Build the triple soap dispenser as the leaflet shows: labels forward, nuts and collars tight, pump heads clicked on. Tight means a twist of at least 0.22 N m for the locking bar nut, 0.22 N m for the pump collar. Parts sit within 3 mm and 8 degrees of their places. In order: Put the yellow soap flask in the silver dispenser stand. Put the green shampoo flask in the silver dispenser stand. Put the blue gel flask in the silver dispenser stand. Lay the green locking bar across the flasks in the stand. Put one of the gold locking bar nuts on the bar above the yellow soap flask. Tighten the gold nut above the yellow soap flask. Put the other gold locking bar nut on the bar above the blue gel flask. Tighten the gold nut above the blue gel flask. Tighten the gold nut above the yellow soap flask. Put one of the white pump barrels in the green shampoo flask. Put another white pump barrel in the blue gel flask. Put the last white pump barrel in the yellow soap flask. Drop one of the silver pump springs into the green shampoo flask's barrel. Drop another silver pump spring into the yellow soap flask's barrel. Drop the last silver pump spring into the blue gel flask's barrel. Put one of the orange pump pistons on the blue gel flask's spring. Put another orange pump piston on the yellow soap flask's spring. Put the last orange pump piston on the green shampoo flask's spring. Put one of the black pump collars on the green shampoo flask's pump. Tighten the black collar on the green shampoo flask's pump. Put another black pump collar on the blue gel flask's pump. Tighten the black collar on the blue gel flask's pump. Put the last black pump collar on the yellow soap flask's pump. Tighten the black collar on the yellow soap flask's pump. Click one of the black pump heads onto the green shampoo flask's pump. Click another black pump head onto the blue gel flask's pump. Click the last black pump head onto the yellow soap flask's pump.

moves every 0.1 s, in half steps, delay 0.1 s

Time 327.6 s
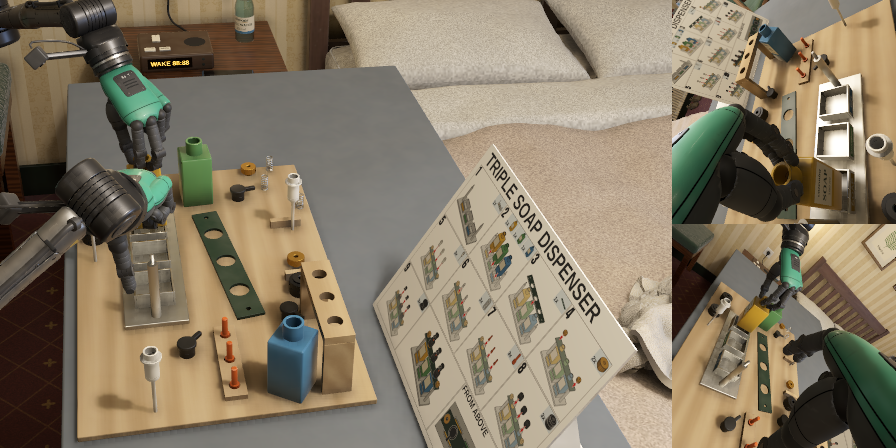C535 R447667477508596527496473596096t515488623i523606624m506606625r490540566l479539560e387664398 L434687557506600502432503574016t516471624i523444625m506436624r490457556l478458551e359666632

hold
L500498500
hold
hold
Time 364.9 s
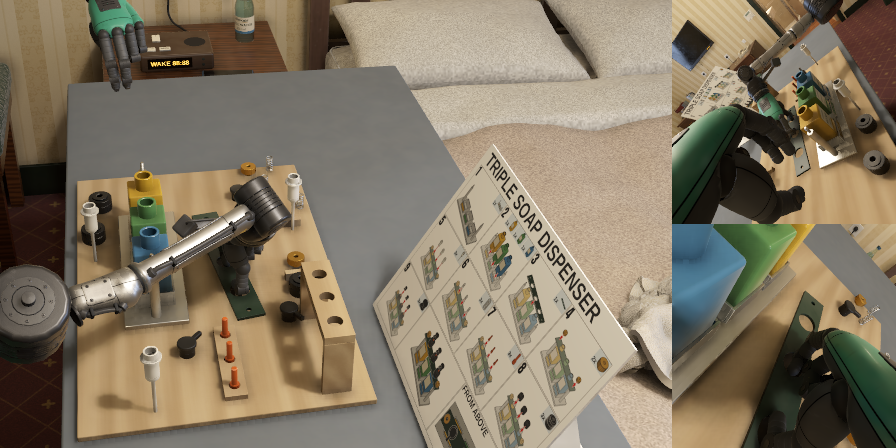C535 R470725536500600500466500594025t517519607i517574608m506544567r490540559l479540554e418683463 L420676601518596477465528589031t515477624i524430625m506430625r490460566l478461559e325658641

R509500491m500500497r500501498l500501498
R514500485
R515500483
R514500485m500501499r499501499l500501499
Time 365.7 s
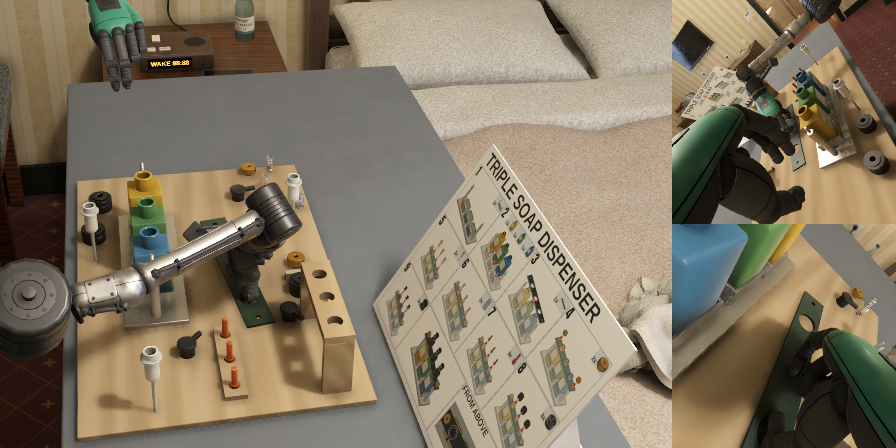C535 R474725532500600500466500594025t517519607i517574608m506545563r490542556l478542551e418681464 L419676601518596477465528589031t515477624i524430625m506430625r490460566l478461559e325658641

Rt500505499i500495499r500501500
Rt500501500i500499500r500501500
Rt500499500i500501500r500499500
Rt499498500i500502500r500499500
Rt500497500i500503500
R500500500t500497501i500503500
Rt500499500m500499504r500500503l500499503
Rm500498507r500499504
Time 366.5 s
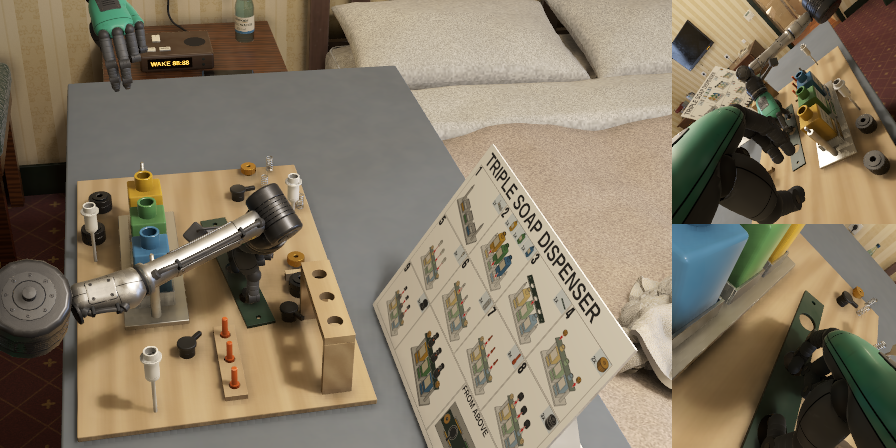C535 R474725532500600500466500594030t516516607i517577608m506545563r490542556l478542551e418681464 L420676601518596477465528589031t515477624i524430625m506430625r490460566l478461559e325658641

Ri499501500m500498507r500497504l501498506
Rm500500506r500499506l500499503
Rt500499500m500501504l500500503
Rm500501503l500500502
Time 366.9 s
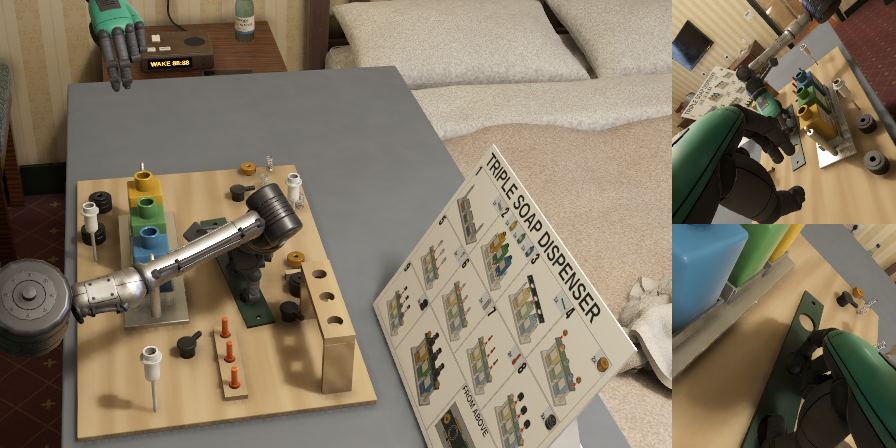C535 R474725532500600500466500594029t516516607i516578608m506543571r490539562l478540556e418681464 L420676601518596477465528589031t515477624i524430625m506430625r490460566l478461559e325658641

Rr500500502
R500498500t500501500i500499500l501499502
R500490500500502500500t500501500r500500501
R499482502501508498500e502494483
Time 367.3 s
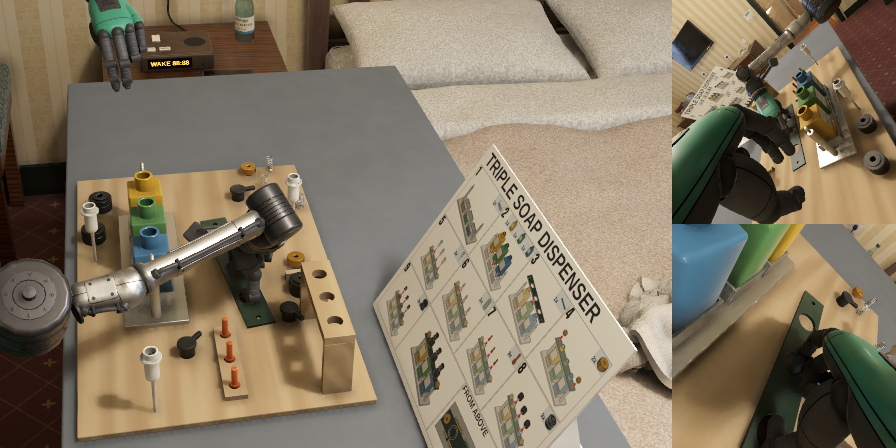C535 R474725532500600500466500594030t516516607i516578608m506544574r490540566l478539559e418681464 L420676601518596477465528589031t515477624i524430625m506430625r490460566l478461559e325658641

R495478504501518498500e502498470
R494478508500530500500
R494482512499544502500
R494484517500554500500
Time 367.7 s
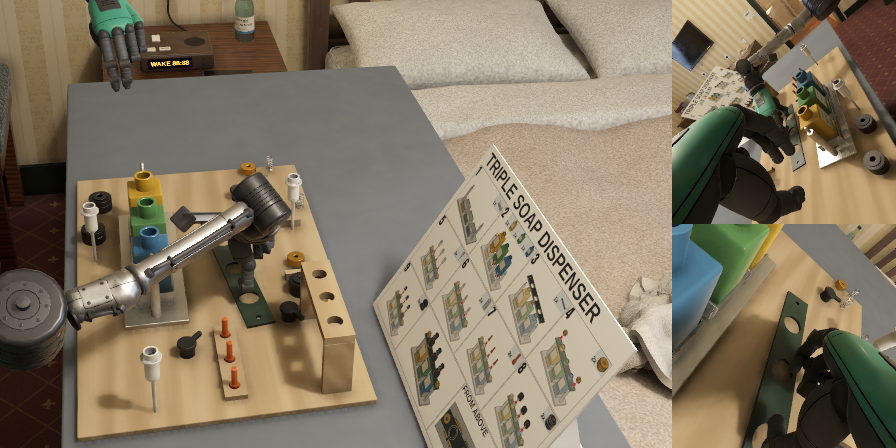C535 R473721533500600500482500598029t516516607i516578608m506544574r490540566l479539559e418681458 L419676601518596477465528589031t515477624i524430625m506430625r490460566l478461559e325658641

R493490519500562500500
R490494520502566501500
R490494520503566499500
R492494520501566498500
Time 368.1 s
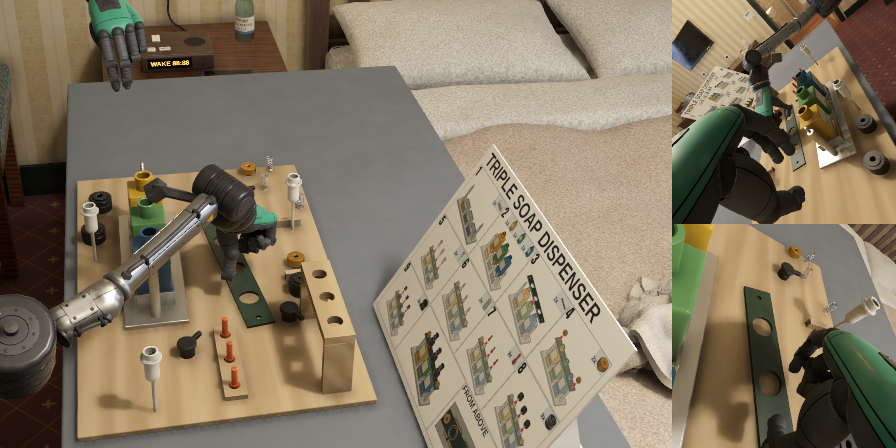C535 R472719537500600500527500596029t516516607i516578608m506544574r490540566l479539559e417683450 L420676601518596477465528589031t515477624i524430625m506430625r490460566l478461559e325658641

R492494520500566500500
R493494521500566500500e505492507
R493496521500566500500e506492519
R493496519500564500500
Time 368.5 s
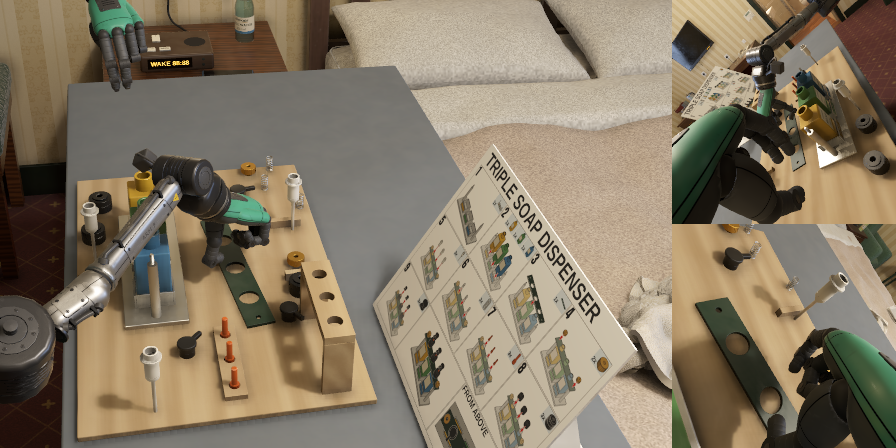C535 R470718542501600500569500573029t516516607i516578608m506544574r490540566l479539559e417683448 L420676601518596477465528589031t515477624i524430625m506430625r490460566l478461559e325658641

R494498517500558500500
R494500515500548500500
R496502512500536500500
R499502506500522500500
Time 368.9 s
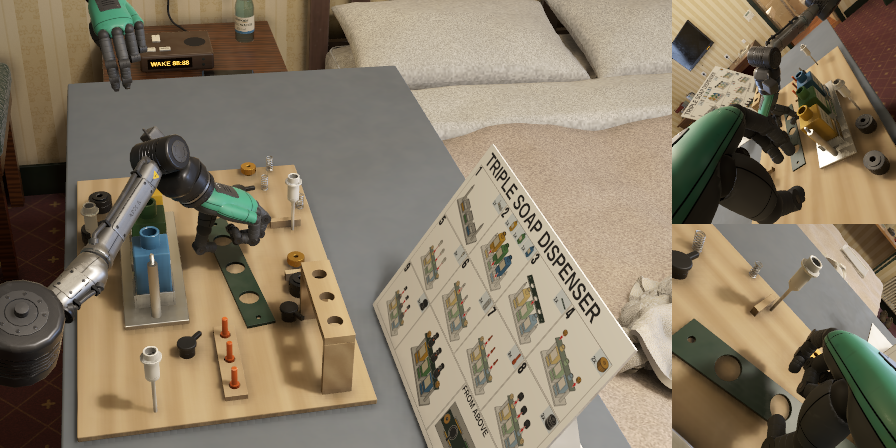C535 R469717545501600500591499541029t516516607i516578608m506544574r490540566l479539559e417683455 L419676601518596477465528589031t515477624i524430625m506430625r490460566l478461559e325658641

R499502502500510500500
hold
hold
hold
R498508499
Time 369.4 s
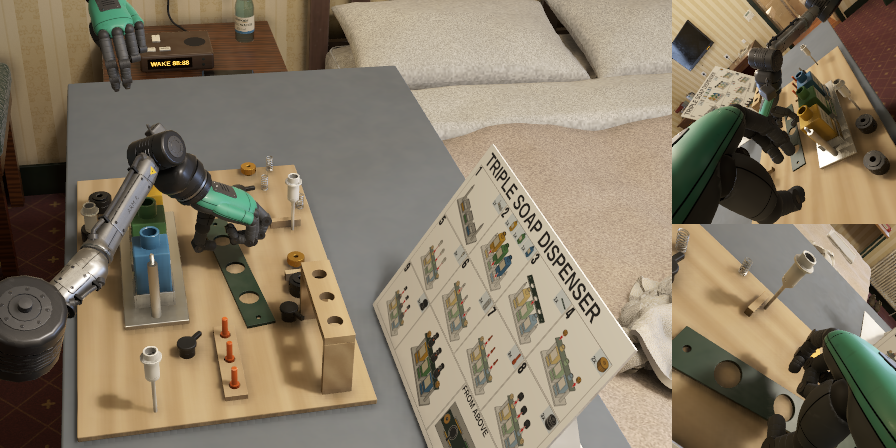C535 R469718546501600500594499534029t516516607i516578608m506544574r490540566l479539559e417683457 L420676601518596477465528589031t515477624i524430625m506430625r490460566l478461559e325658641

R498516499
R499526497
R499532497499500502500
R499528497
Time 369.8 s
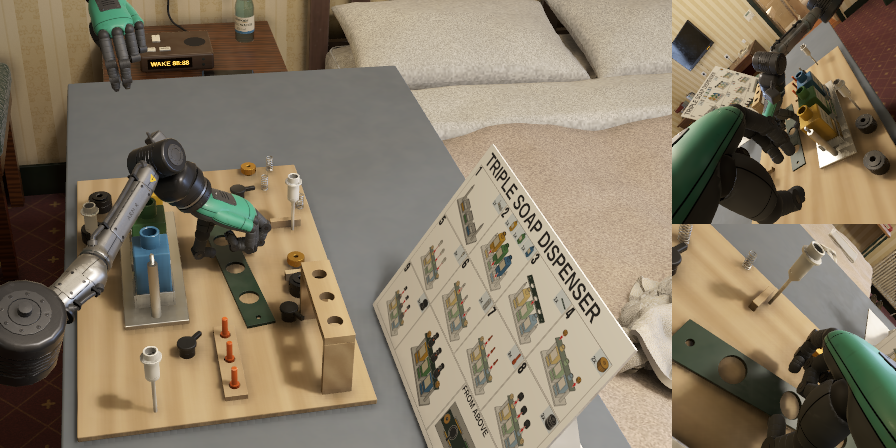C535 R469722545501600500594499534029t516516607i516578608m506544574r490540566l479539559e417685457 L420676601518596477465528589031t515477624i524430625m506430625r490460566l478461559e325658641

R498516499
hold
hold
R500500500t500503499i500497500
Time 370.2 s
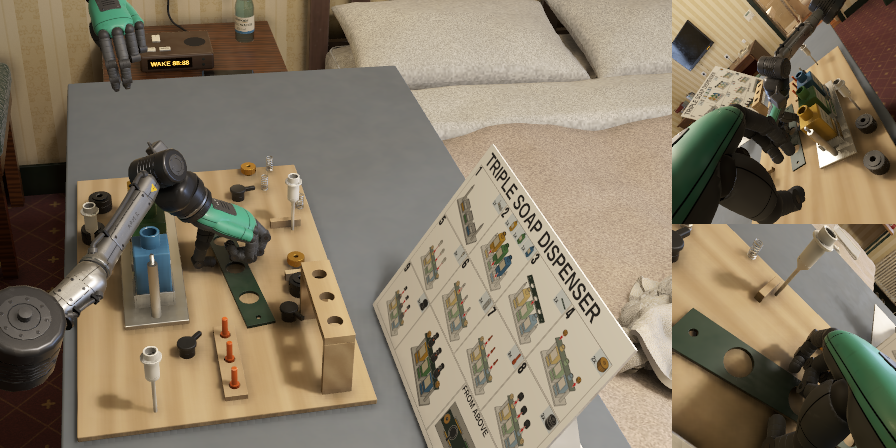C535 R469725545500600499594500534029t516516607i516578608m506544574r490540566l479539559e416686457 L420676601518596477465528589031t515477624i524430625m506430625r490460566l478461559e325658641

Rt501505499i501495500
Rt501506500i501495500
Ri500500499
Rt500499500i500499500
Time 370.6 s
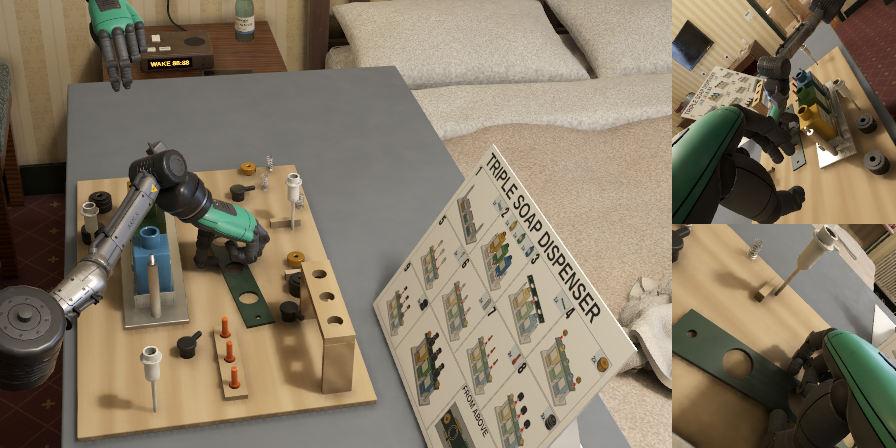C535 R469725545500600499594500534023t517521607i517574608m506544574r490540566l479539559e416687457 L420676601518596477465528589031t515477624i524430625m506430625r490460566l478461559e325658641

Rt500501499i501495499m500500499r500500499l500500499
Rm500500498r500500498
Rt500503499m500500497r500500497l500500498
Rt500504499i500495499
Rm500500498r500501498
Rt500504499l501500499
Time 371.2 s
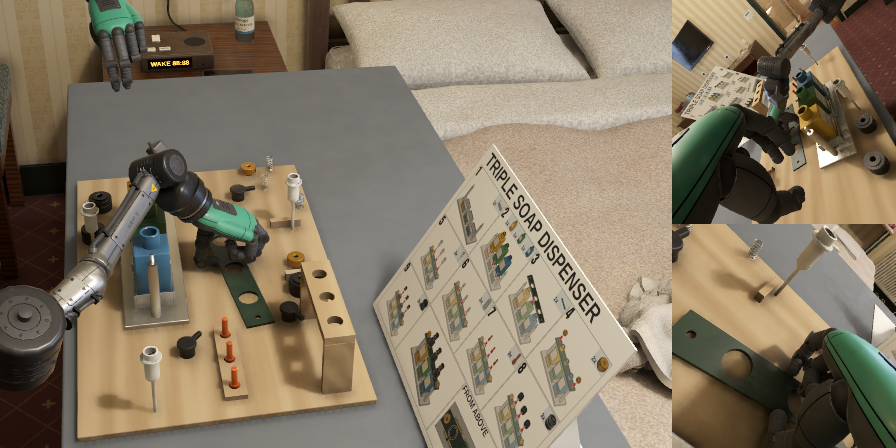C535 R469725545500600499594500534023t517520606i517573608m506544571r490540563l478539557e416686457 L420676601518596477465528589031t515477624i524430625m506430625r490460566l478461559e325658641

Rt500505499m500500499
Rt500506499i501493498m500500499r500500499l500501499
hold
Rt500507498i501492497m500500498r500501498l500501498
hold
Rt501508498i502491497m500500498
hold
Rt501510498i502490497m500500498r500500499l500500499
hold
Rt500511497i501488496r500500498l500500499
hold
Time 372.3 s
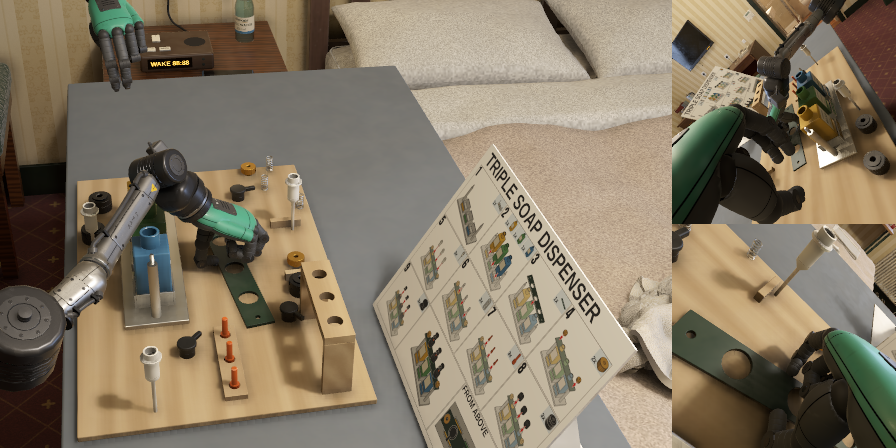C535 R469725545500600499594500534023t517521607i517573608m506544566r490542559l478541553e416686457 L419676601518596477465528589031t515477624i524430625m506430625r490460566l478461559e325658641

Rt501512496i502487495m500501499r500501498l500501499
hold
Rt501514496i502486495m500501498l501501499
Ri502485494
R500498500
R498490499t502515495m500500499r499501499l500500499
R496474500e505486498
R491450500501502498500e508476497
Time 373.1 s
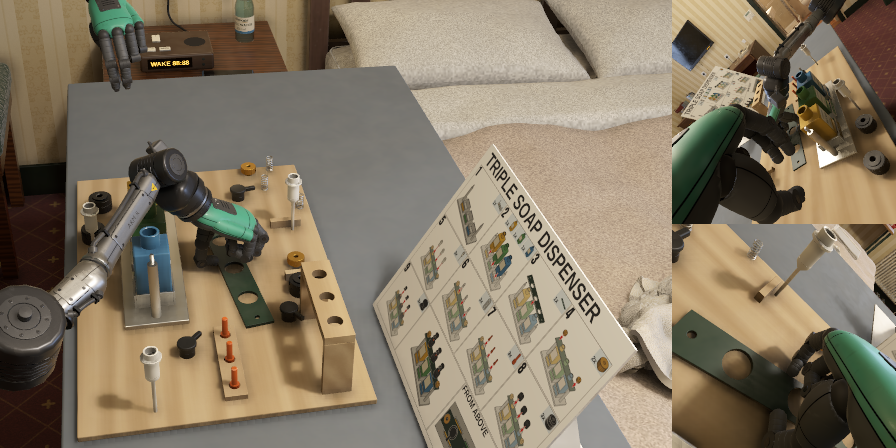C535 R469725545500600499594500534023t517521607i517572608m506545564r490543557l479542552e416686457 L420676601518596477465528589031t515477624i524430625m506430625r490460566l478461559e325658641

R482430500e509470500
R470412501500504500500
R460402500499504502500
R448404500499506502500
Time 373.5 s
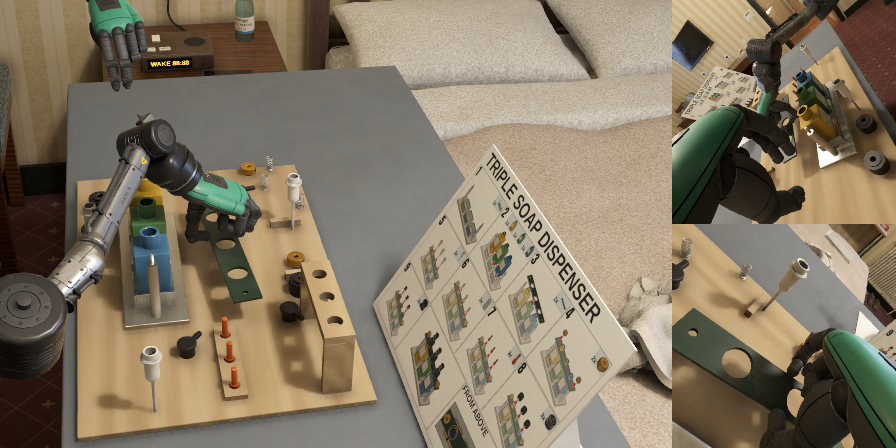C535 R465711545501600500595499533023t518521607i517572608m506545563r490543556l478542551e418681457 L420676601518596477465528589031t515477624i524430625m506430625r490460566l478461559e325658641

R438412502500508500500
R427430503500510500500
R419450501499510502500e504478513
R421476500499508502500e503486513
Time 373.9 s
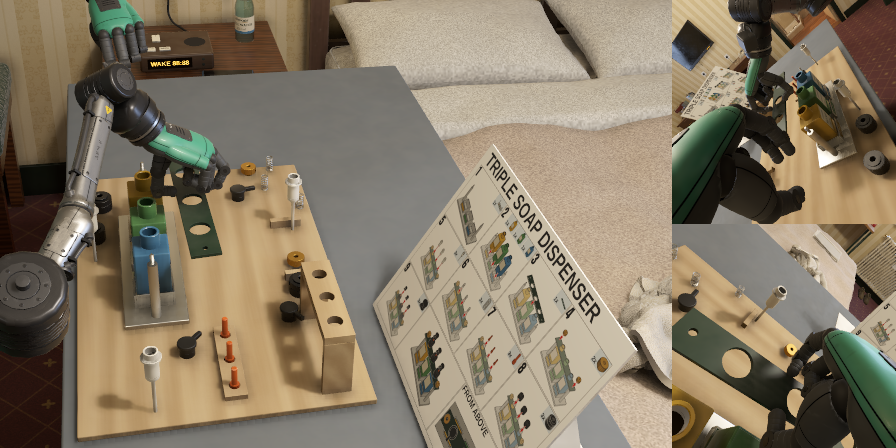C535 R453693545501600500596499527023t518521607i517572608m506545563r490543556l478542551e420675459 L420676601518596477465528589031t515477624i524430625m506430625r490460566l478461559e325658641

R435494500499508502500e502486510
R457506500e502486501
R476510499497502501500t500515495r500500499e501486498
Re501494498
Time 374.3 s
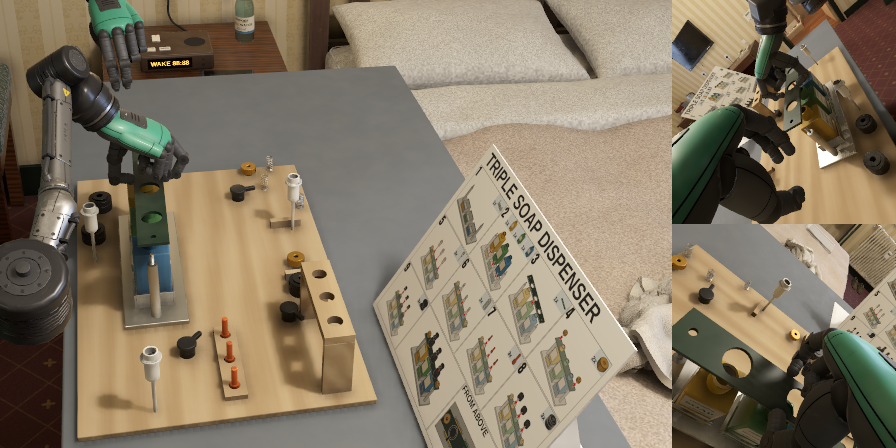C535 R439691545501600500598499522023t518521607i517572608m506545563r490543556l478542551e420672460 L419676601518596477465528589031t515477624i524430625m506430625r490460566l478461559e325658641

hold
hold
hold
R500504500501498503500
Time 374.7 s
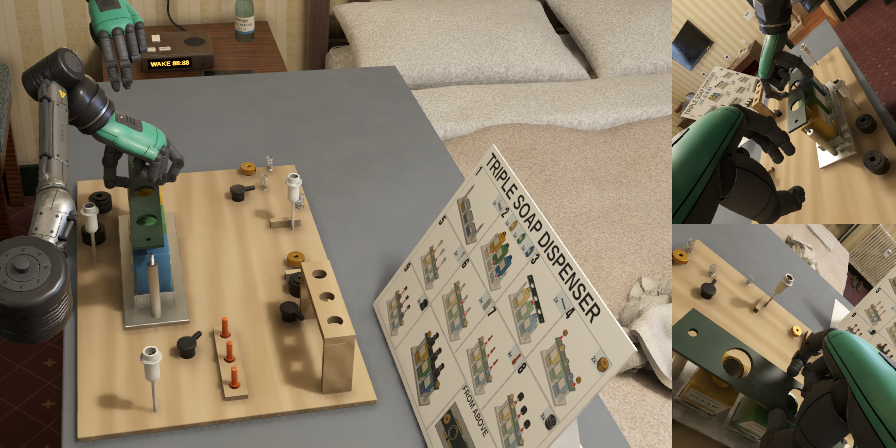C535 R438692545501600499598500522023t518521607i517572608m506545563r490543556l478542551e420671459 L420676601518596477465528589031t515477624i524430625m506430625r490460566l478461559e325658641

R500508500
R503512499
R500512500
R500508500
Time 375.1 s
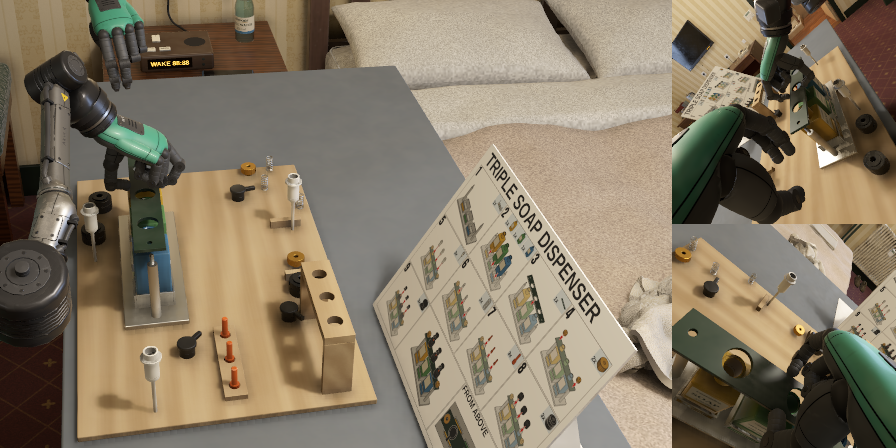C535 R438693545499600500597501522023t518521607i517572608m506545563r490543556l478542551e420672459 L420676601518596477465528589031t515477624i524430625m506430625r490460566l478461559e325658641

hold
hold
hold
R498502499
R498506499
